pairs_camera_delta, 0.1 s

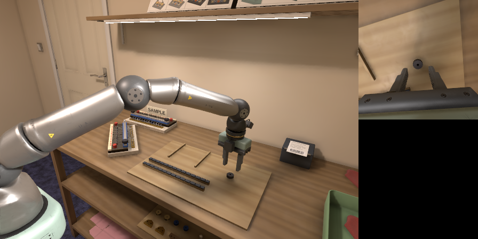R 202 173 820, 0 92 38, 72 27 -64, 46. Base. Camera 1343, 0 -92 -38

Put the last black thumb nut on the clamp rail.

position x=+0 y=+2 z=+1 rotation rx=+0.1 ry=+0.0 rz=-0.2 | base forward=+0 left=+0 turn_left=+0.0
